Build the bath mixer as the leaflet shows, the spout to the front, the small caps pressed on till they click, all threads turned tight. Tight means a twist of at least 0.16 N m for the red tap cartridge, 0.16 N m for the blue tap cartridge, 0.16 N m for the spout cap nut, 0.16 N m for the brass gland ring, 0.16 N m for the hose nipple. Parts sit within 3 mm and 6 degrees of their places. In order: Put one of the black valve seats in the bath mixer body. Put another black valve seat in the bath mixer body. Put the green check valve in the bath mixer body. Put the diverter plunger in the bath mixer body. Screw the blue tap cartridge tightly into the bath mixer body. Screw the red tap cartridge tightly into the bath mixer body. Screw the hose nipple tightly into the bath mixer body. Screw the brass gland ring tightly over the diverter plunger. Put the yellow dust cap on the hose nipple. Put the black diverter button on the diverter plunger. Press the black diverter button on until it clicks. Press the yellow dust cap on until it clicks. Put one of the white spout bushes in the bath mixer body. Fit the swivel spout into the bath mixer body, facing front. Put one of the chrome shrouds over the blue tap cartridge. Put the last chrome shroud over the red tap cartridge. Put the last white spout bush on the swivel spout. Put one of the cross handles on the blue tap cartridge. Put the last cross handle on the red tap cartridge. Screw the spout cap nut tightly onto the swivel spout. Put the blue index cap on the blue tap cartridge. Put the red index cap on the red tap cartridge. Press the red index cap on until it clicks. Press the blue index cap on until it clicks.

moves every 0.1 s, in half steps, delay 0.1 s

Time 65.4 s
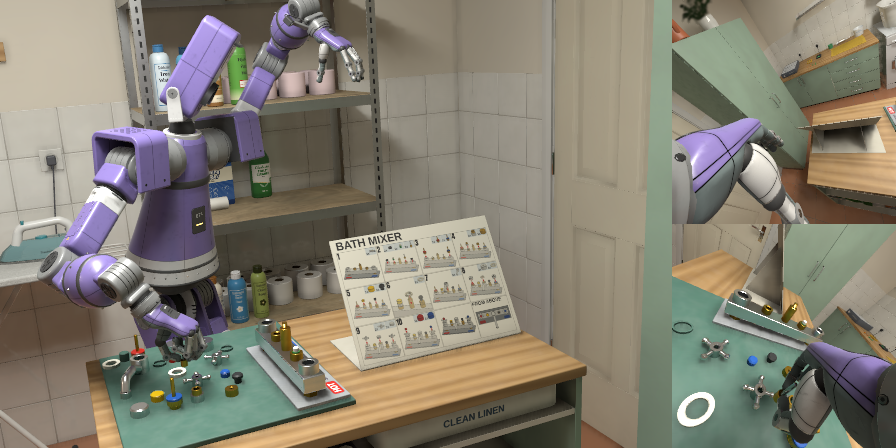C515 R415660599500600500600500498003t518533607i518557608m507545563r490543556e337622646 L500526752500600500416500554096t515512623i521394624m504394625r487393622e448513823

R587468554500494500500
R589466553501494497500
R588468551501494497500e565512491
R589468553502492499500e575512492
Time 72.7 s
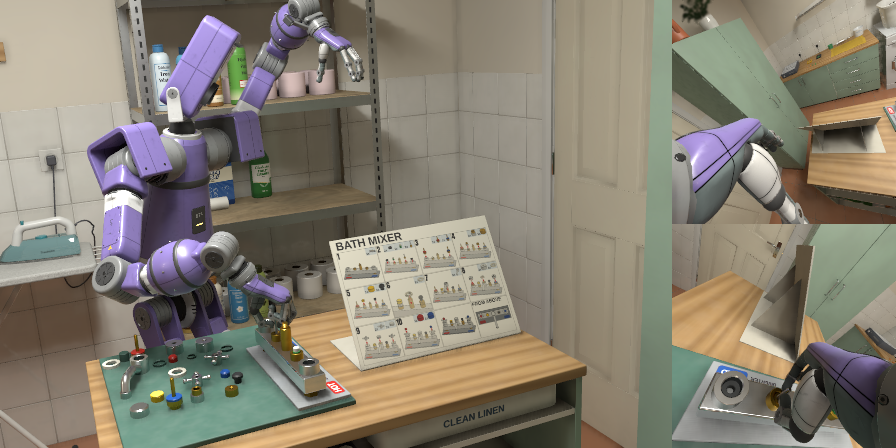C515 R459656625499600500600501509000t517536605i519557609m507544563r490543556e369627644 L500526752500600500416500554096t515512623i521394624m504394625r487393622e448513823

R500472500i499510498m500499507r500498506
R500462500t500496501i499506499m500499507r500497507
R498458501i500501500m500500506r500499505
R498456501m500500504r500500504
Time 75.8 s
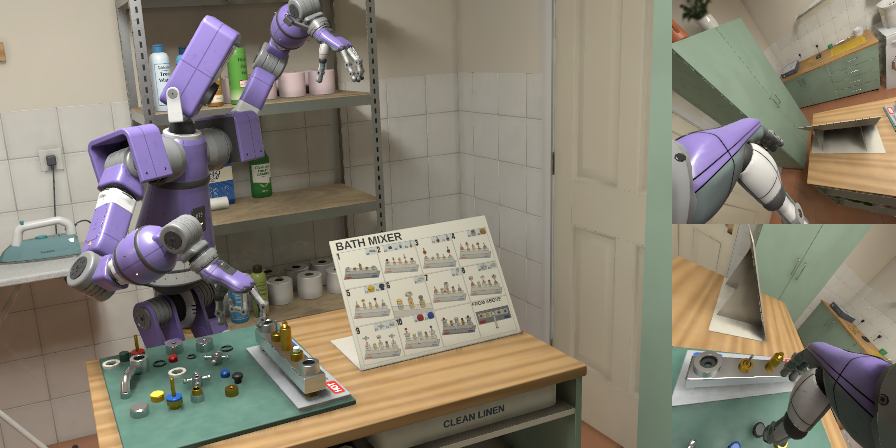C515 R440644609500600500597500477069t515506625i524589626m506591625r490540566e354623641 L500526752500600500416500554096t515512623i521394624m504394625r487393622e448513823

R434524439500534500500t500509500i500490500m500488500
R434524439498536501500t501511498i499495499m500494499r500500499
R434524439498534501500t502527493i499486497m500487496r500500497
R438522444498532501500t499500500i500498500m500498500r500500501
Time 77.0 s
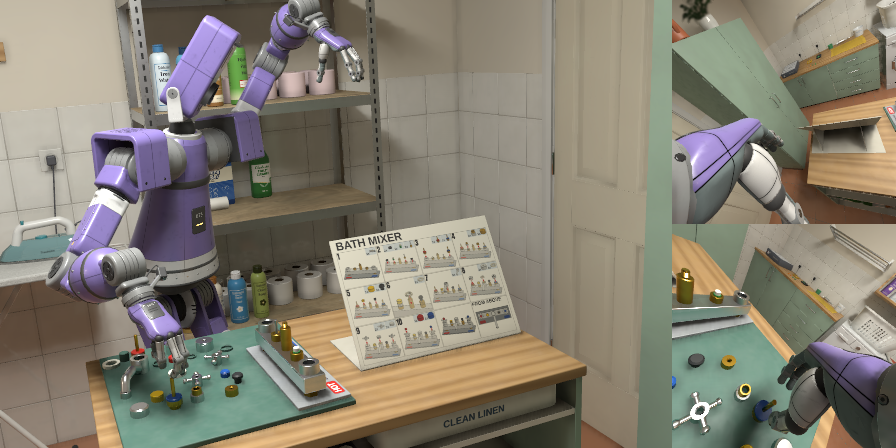C515 R409654581500600500571500430040t515520624i524574625m506574625r490540566e340625648 L500526752500600500416500554096t515512623i521394624m504394625r487393622e448513823

hold
hold
R500508500500506500500
R500520500500512500500
R500540500500512500500
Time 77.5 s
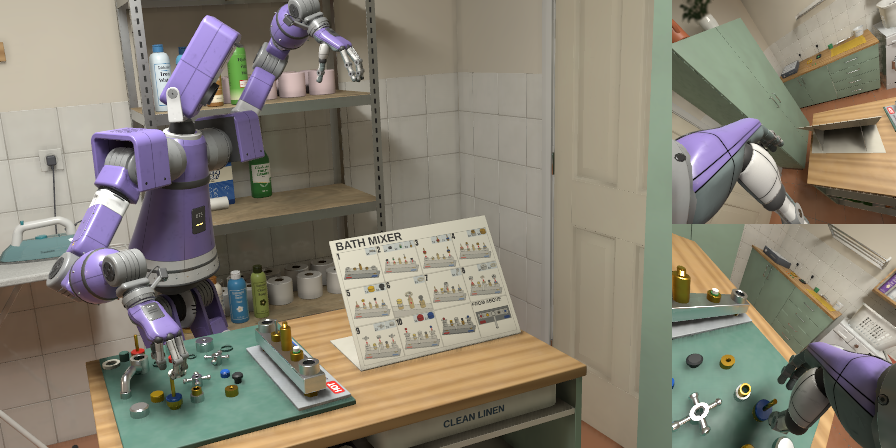C515 R409656581500600500569500427040t515520624i524574625m506574625r490540566e341625648 L500526752500600500416500554096t515512623i521394624m504394625r487393622e448513823

R500558500500508500500
R500558500498504501500
R500550500
R500532500
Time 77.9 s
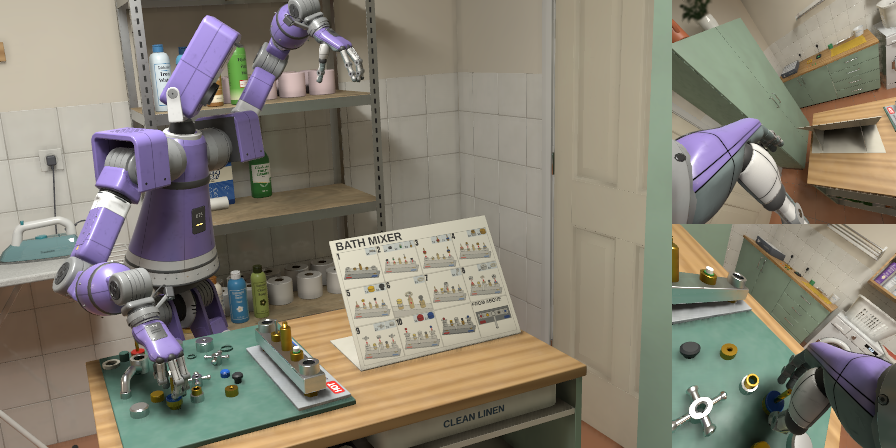C515 R409667581500600500565500424040t515520624i524574625m506574625r490540566e342629652 L500526752500600500416500554096t515512623i521394624m504394625r487393622e448513823

R500520500t500503500i500498500m500498500
R500510500t500505500i500496500m500496500
Rm500496500
Rt500504500i500496500m500496500
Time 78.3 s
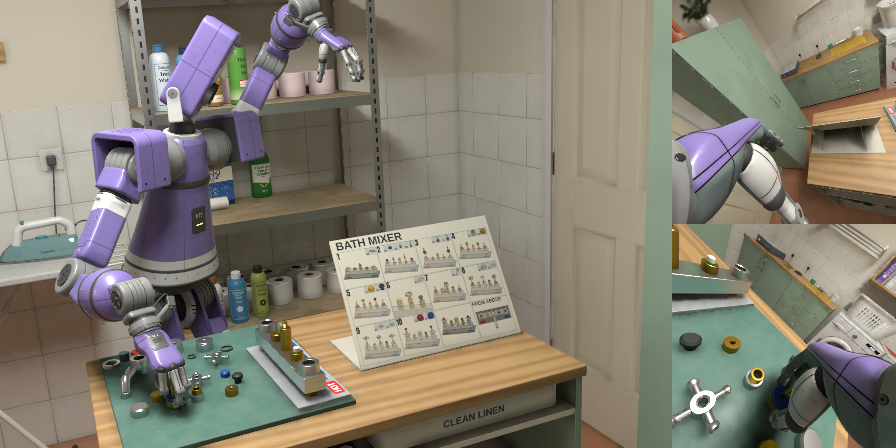C515 R410671581500600500565500424034t515523624i524572625m506572625r490540566e343630653 L500526752500600500416500554096t515512623i521394624m504394625r487393622e448513823

Rt500504500i500496500m500496500
Rm500496500
Rt500499500i500496500m500496500
Rt500501500i499500500m501500500
Rt500506499i499499500m500499500r500500499
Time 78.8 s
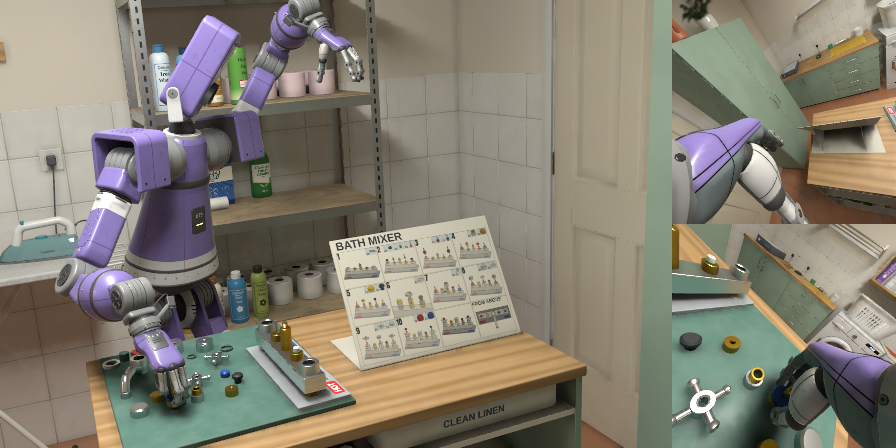C515 R409671581500600500565500424028t515525624i524568625m506567625r490540566e343630653 L500526752500600500416500554096t515512623i521394624m504394625r487393622e448513823

Rt501512498i499498500m500498499r500500497
Rt501512497i500495499m499496498
Rm500495498r500500497
Rt501511497i499492498m500493498r500500497
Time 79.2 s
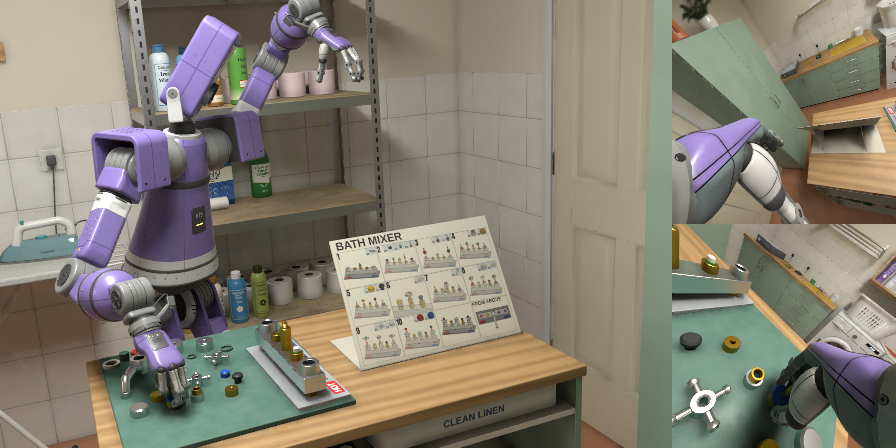C515 R409671581500600500565500424026t515527624i524569626m506568625r490540564e343630653 L500526752500600500416500554096t515512623i521394624m504394625r487393622e448513823

Ri499493498
R500494500r500500497
R501486502
R504470507500498500500r500501497
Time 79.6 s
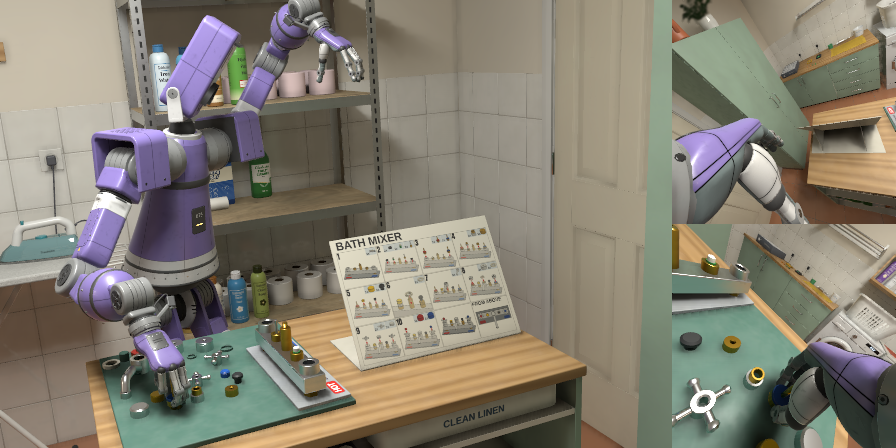C515 R409671581500600500565500424025t515527624i524567625m506566625r490540561e343630653 L500526752500600500416500554096t515512623i521394624m504394625r487393622e448513823

R511458514502492499500
R522454531502482499500
R534458547500472500500r500501498
R540468557500466500500
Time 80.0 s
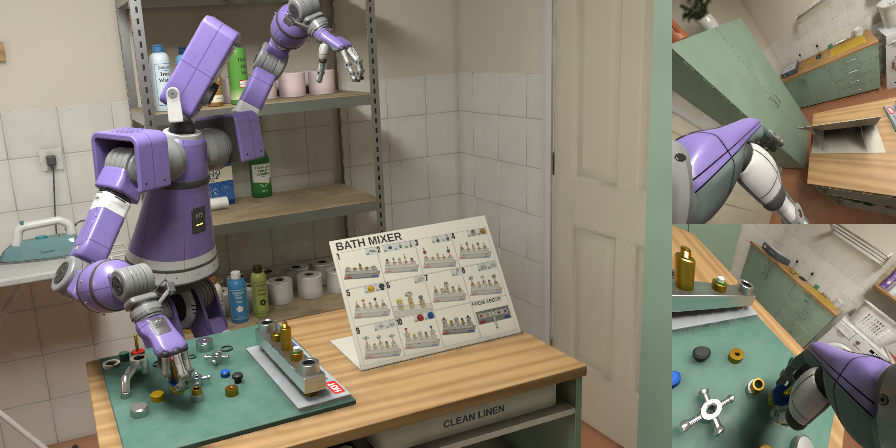C515 R412663585500600500570500429025t515527624i524567625m506566625r490541558e341628651 L500526752500600500416500554096t515512623i521394624m504394625r487393622e448513823

R543478563502464499500
R544482564502462499500e507500496
R543482563500462500500
R543484563500464500500
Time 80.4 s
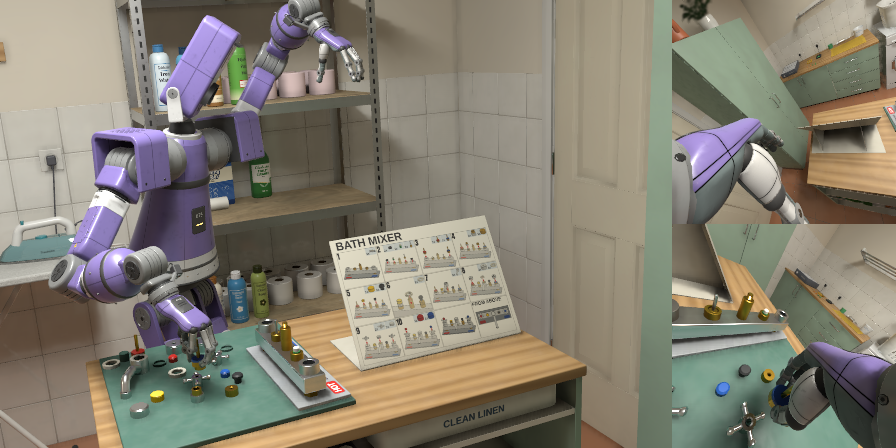C515 R422657598500600500587500450025t515527624i524567625m506566625r490542556e341627650 L500526752500600500416500554096t515512623i521394624m504394625r487393622e448513823

R543484563502464499500
R543484563502462499500
R544484564500462500500
R545484566500462500500
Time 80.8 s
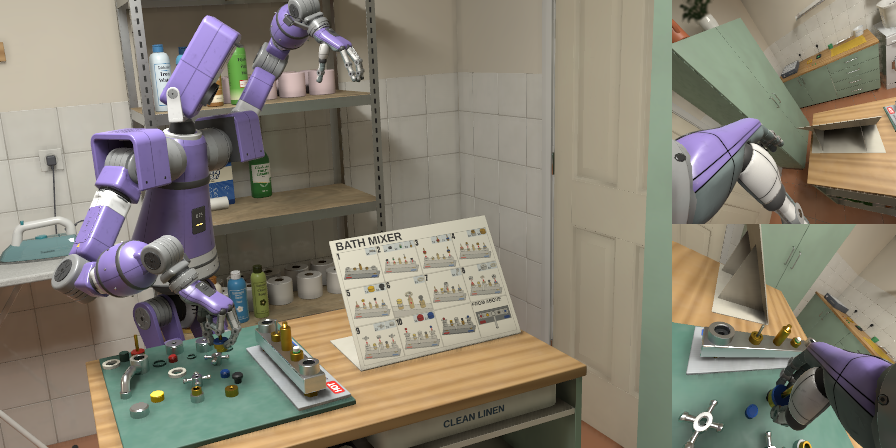C515 R431653612500600500597500476025t515527624i524567625m506566625r490542556e344626648 L500526752500600500416500554096t515512623i521394624m504394625r487393622e448513823

R544484564502464499500
R544482564502464499500
R543484563502464499500e545504493
R542488561502464499500
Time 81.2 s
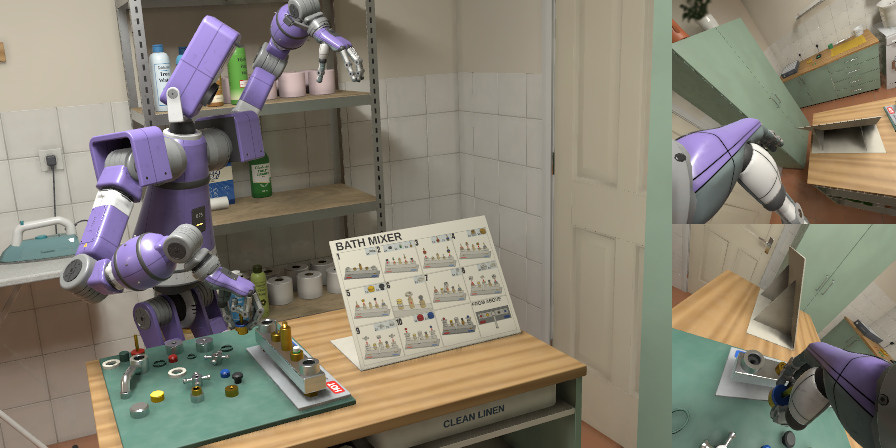C515 R441650626500600500600500504025t515527624i524567625m506566625r490542556e351626644 L500526752500600500416500554096t515512623i521394624m504394625r487393622e448513823

R540490557500466500500
R533496546500472500500
R523500533502480499500
R512504519502488499500t500511497i499495499r500501499
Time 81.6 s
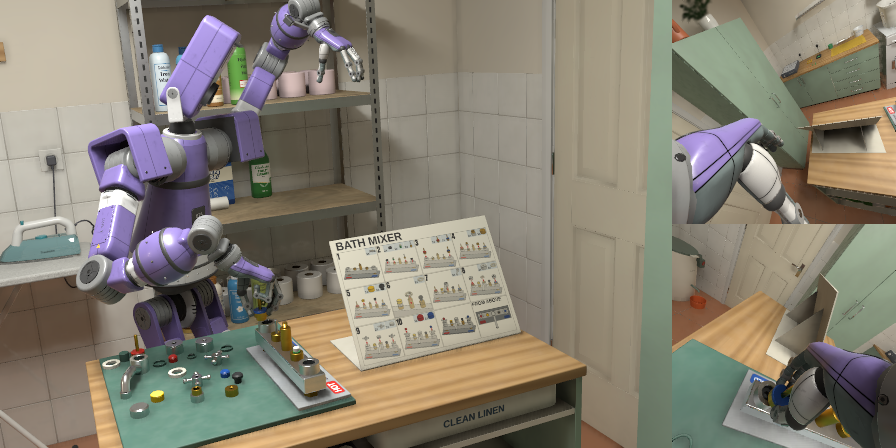C515 R450648638500600500596500529025t515527624i524567625m506566625r490542556e361627643 L500526752500600500416500554096t515512623i521394624m504394625r487393622e448513823

R505506509
R502506503
hold
hold
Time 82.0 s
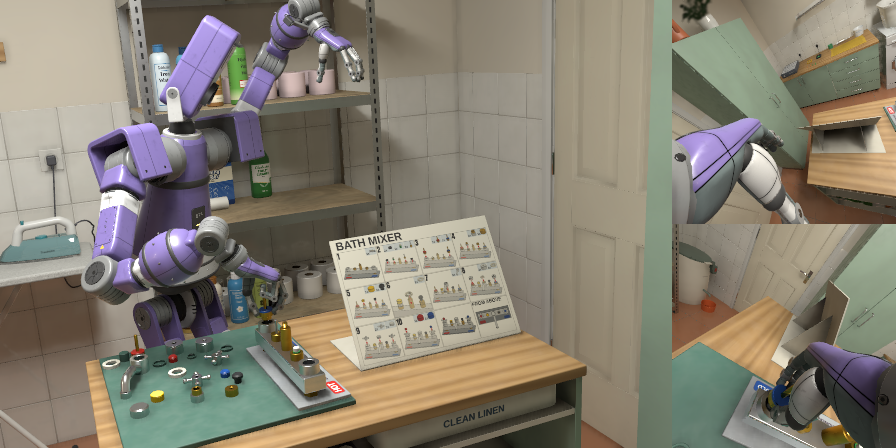C515 R451649641500600500594499534025t515527624i524567625m506566625r490543555e362627644 L500526752500600500416500554096t515512623i521394624m504394625r487393622e448513823

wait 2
R499504498
R499510498
R499512498499500503500
R500510500
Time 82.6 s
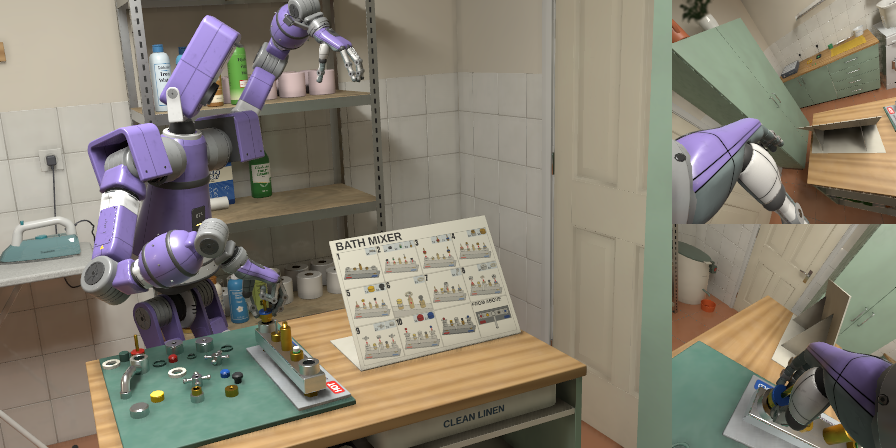C515 R451651641500600500594499534025t515527624i524567625m506566625r490543555e362627644 L500526752500600500416500554096t515512623i521394624m504394625r487393622e448513823

R502506499
R500502500
hold
hold
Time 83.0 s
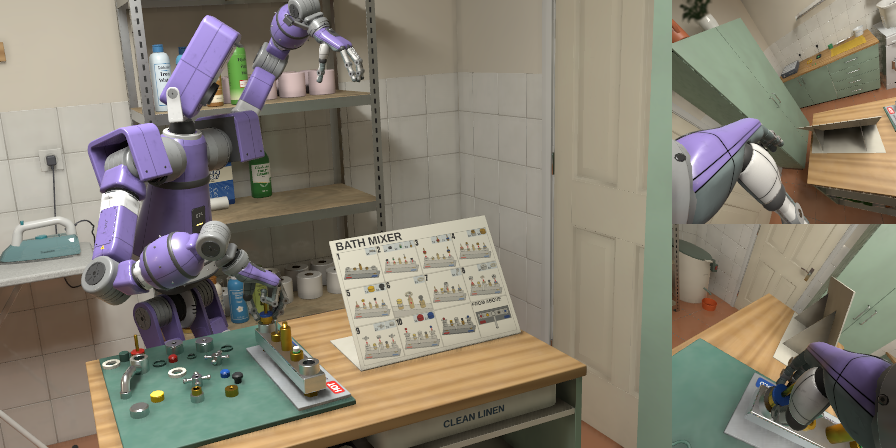C515 R451652641499600500594501534024t515528624i524568625m506567625r490543555e362628644 L500526752500600500416500554096t515512623i521394624m504394625r487393622e448513823

R500500500500526500500
R500500500500554500500e485524528
R500500500499570498500
R500500500499574498500
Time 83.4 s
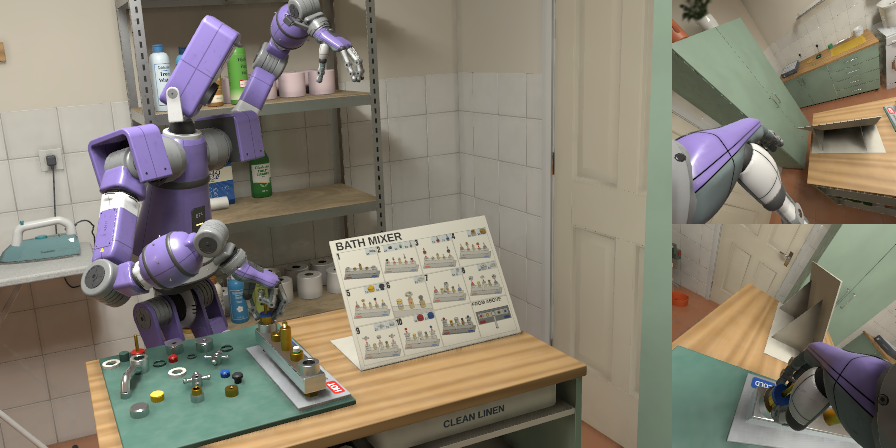C515 R451652641499600500600501508024t515528624i524568625m506567625r490543555e361630647 L500526752500600500416500554096t515512623i521394624m504394625r487393622e448513823

R502498499500552500500
R502496499500528500500
R502494499
hold
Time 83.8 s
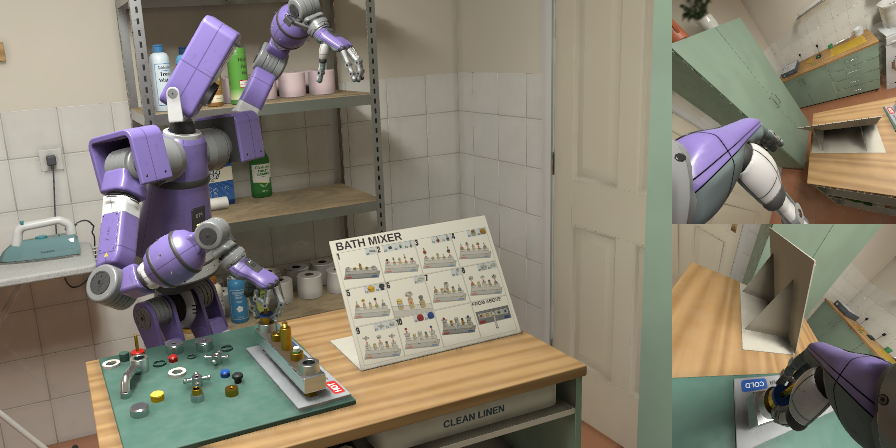C515 R451652641499600501597501474025t514528624i524568625m506567625r490543555e361635653 L500526752500600500416500554096t515512623i521394624m504394625r487393622e448513823

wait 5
Rt500505499i500497499m500497499
R499498498t499500500i500499500m500500501
R499500498t500499500i500501500m500501500
R502502499t500499500i500502500m500502500
R512504493t500498500i500503500m500502499
R521504489499500498500t500498500i500503500m500503500
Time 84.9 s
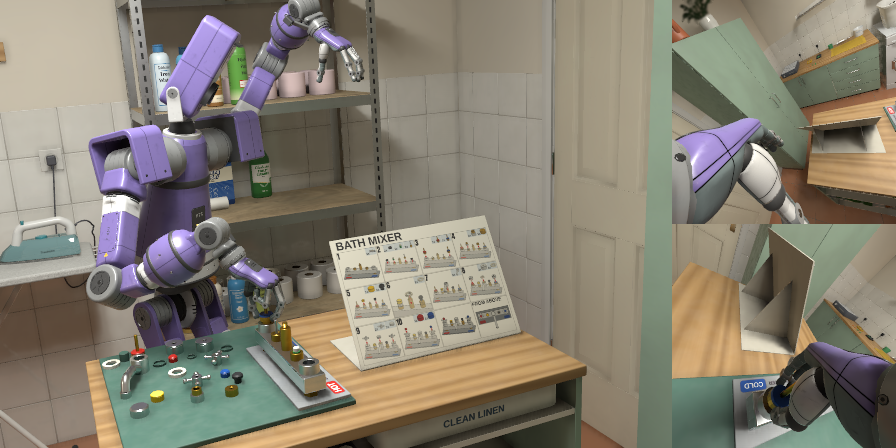C515 R452652641500600500597500475028t515525624i524569625m506568626r490543555e361635653 L500526752500600500416500554096t515512623i521394624m504394625r487393622e448513823

R527504509t500498500i500503500m500504500
R522502531t500503499
R490502534t502508499
R460502522t503511499
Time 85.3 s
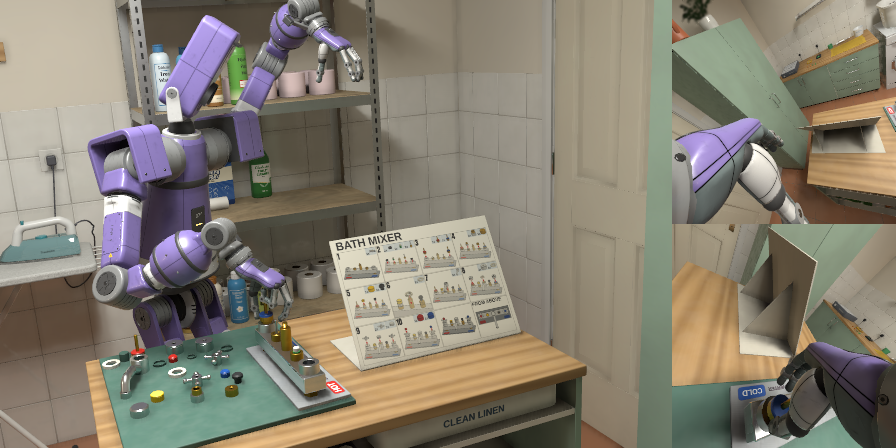C515 R455652642500600500597500474044t512513625i524572625m506572626r490543555e365635654 L500526752500600500416500554096t515512623i521394624m504394625r487393622e448513823

R457500491m500501500r500499502
R472500466t501500500r500498504
R479502454
R482502452m499495498
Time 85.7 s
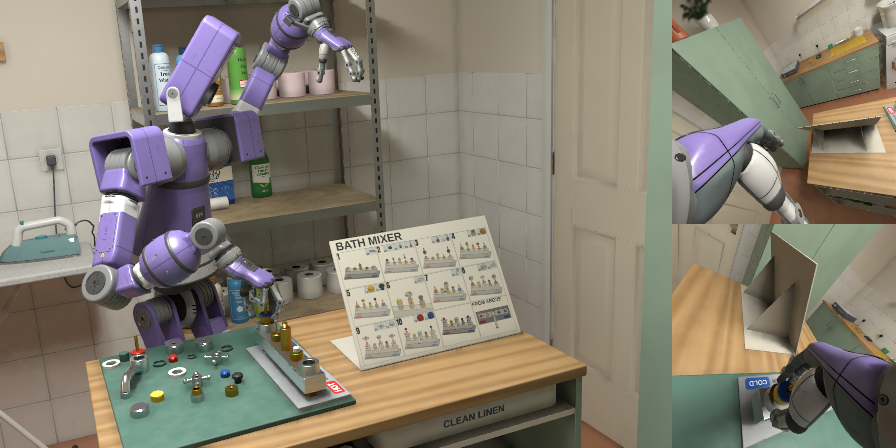C515 R449652642501600500597499475039t515523624i525576626m507577627r490542557e357635654 L500526752500600500416500554096t515512623i521394624m504394625r487393622e448513824

R518502461i498493499
R556500477i498493499m500500499
R547500508i499499500m500501501r500500503
R515500540t500499500r500499505
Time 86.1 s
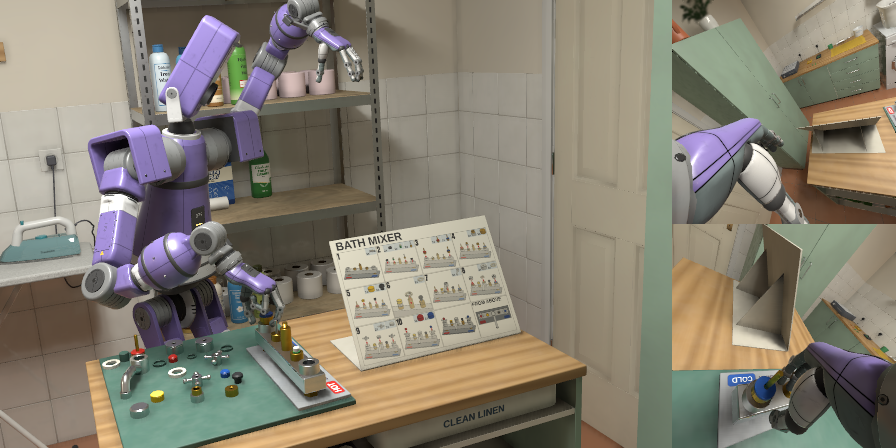C515 R453652634500600500597500475036t515522624i524573625m506572625r490541559e362633650 L499526752500600500416500554096t515512623i521394624m504394625r487393622e448513823

R507500550r500499505
R510500550t505500501
R487498541t509505501e489514521
R461500524t508509501
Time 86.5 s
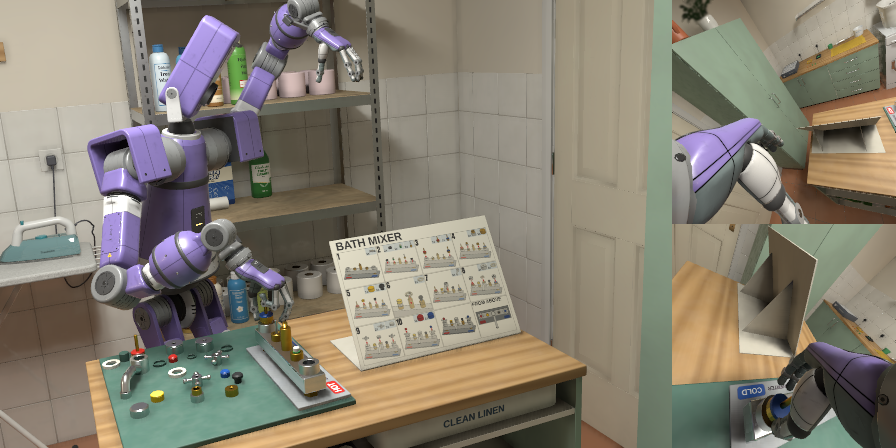C515 R455653642500600500597500475045t510513624i523573625m506574626r490540564e364635653 L499526752500600500416500554096t515512623i521394624m504394625r487393622e448513823

R460502492t503504500
R472500463t499501500
R477500451m500496499
R482502452m500495498
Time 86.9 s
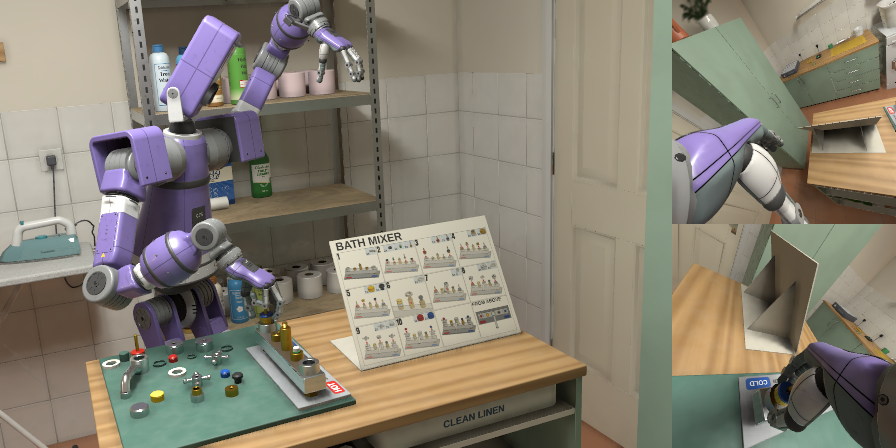C515 R449652642501600500597499475040t517521625i524576626m506577627r490540565e358635654 L500526752500600500416500554096t515512623i521394624m504394625r487393622e448513824

R521502461t499499500i499493499m500499499
R558500476i499493499
R546500509i500499500r500500501
R514500538
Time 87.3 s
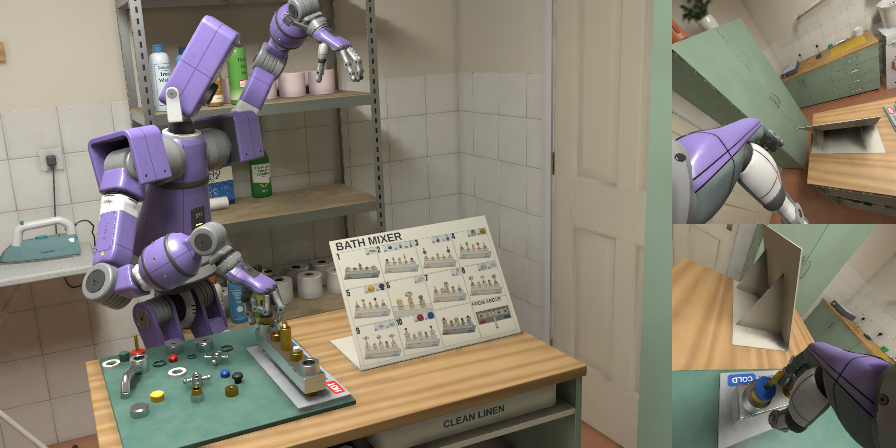C515 R453653634500600500597500475037t515521625i523573625m506573625r490540565e362633651 L500526752500600500416500554096t515512623i521394624m504394625r487393622e448513823

R506498548
R510500550t505501500
R488500542t508505500
R461500524t508508499
